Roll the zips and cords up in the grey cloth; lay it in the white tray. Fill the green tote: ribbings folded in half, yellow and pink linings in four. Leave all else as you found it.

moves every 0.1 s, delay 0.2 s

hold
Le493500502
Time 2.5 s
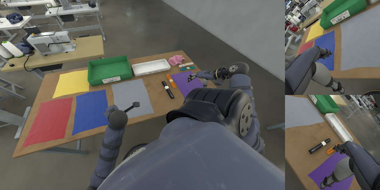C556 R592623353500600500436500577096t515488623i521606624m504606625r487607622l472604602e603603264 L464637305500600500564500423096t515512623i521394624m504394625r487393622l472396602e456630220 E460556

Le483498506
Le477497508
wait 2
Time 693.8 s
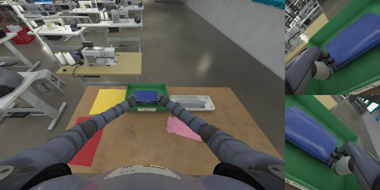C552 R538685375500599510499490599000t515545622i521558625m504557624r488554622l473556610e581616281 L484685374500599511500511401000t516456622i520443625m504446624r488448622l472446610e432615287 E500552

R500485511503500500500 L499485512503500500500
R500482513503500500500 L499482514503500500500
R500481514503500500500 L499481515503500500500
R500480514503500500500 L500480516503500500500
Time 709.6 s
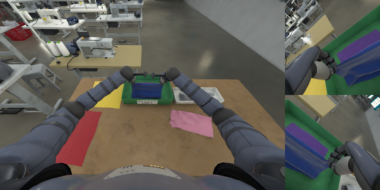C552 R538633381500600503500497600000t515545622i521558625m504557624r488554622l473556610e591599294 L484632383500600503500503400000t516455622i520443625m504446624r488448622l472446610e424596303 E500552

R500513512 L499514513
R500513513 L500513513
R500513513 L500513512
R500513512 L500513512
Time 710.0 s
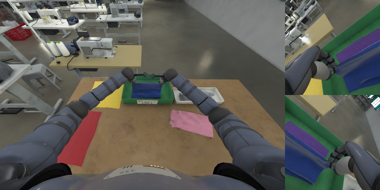C552 R538637385500600503500497600000t515545622i521558625m504557624r488554622l473556610e587599296 L484637388500600503500503400000t516455622i520443625m504446624r488448622l472446610e427596304 E500552

R500513512 L500513512
R500513512 L499513513
R500513513 L500514513
R500513513 L499513512
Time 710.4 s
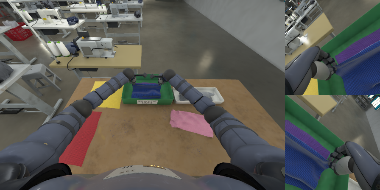C552 R538643391500600503500497600000t515545622i521558625m504557624r488554622l473556610e583599298 L484642393500600503500503400000t516455622i520443625m504446624r488448622l472446610e432596305 E500552

R500512513 L500513512
R500512512 L499513513
R500512512 L500513513
R500513513 L500513512
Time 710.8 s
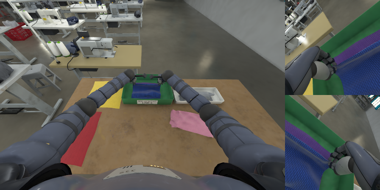C552 R538649397500600503500497600000t515545622i521558625m504557624r488554622l473556610e578598301 L484649399500600503500503400000t516455622i520443625m504446624r488448622l472446610e438594307 E500552

R500511512 L500512511
R500510511 L500510510
R500507508 L500508508
R500505506 L500506505
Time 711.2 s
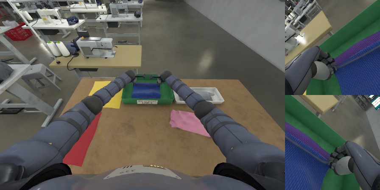C552 R538654402500600503500497600000t515545622i521558625m504557624r488554622l473556610e571597303 L484654404500600503500503400000t516455622i520443625m504446624r488448622l472446610e446592308 E500552

hold
L500500501
hold
hold
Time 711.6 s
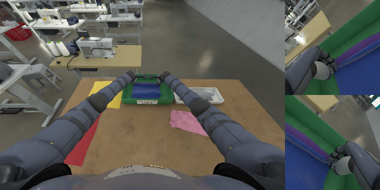C552 R538656404500600504500496600000t515545622i521558625m504557624r488554622l473556610e569596304 L484656406500600503500503400000t516455622i520443625m504446624r488448622l472446610e449590309 E500552

hold
R500501501 L499501501
R500501502t501506497i499493498m500499500r500502500l499502500 L499501502t501493497i500508497m501501499r500498500l500498500
R500500503t500495501i500499500m500503501r500506500l499506500 L500500503t500504500i500501499m500496500r500493500l500495500
R500500503t500488502i500504500m500505501r500508500l499508500 L500500503t499511502i500497500m500494501
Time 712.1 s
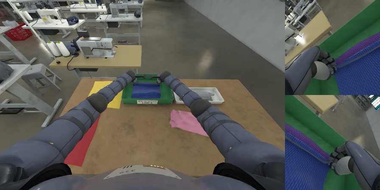C552 R538656404500600504500496600000t515545622i521558625m504557624r488554622l473556610e569596305 L484656406500600503500503400000t516456622i521443625m504446624r488448622l472446610e450590309 E500552

R500499503t500484502i500508500m500508501r500508500l501507500 L500500503t499516502i500492500m500489501r500490500l500493500
R500499503t500489502i500506501m500504501r500504500l501504500 L500499503t500512502i500494501m500494501r500494500l500494500
R500497503t500490501i500507501m500506501r500507500l500507500 L501497503t500510501i500492500m500492500r500491500l500490500e504491504
R500496503t500495500i500503500r500505500l500505500 L500496503t500504500i500497500m500497500r500495500
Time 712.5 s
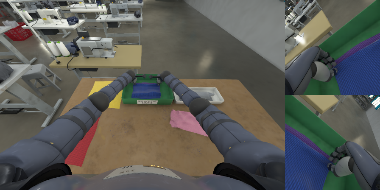C552 R538656405500600503500497600015t515533624i521563625m504563625r488562622l473564610e567594306 L484656407500600503500503400014t515467624i521438625m504438625r488439622l473440609e453588310 E500552

R500494502t500494500i500506500m500506500r500507500l500507500 L499494501t500506500i500494500m500494500r500493500l500492500
R500492500t500498500i500502500m500502500r500502500l500503500 L500492500t500503500i500497500m500497500r500497500
R500488498t500495500i500505500m500505500r500505500l500505500 L499488498t500505500i500495500m500495500r500495500l500494500
R500484496t500497500r500503500 L500483497
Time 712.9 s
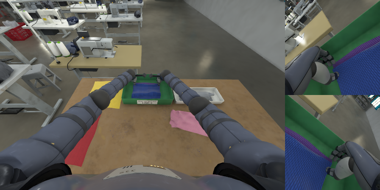C552 R538654406500600504500496600029t515525624i521569626m504569625r488570622l473571610e567594306 L484654408500600503500503400029t515475624i521431625m504431625r488431622l473429610e451586311 E500552

R500478492501500500500t500495500i500505500m500505500r500505500l500505500 L500477493501500500500t500505500i500495500m500496500r500495500l500495500
R500473488502500500500i500503500 L501472488502500500500m500497500
R501469482502500500500t500495500i500504500m500504500r500504500l500504500e528502491 L500470481502500500500t500505500i500496500m500496500r500496500l500496500
R500468475502500500500r500503500 L500469475502500500500i500497500m500496500r500497500e464503494
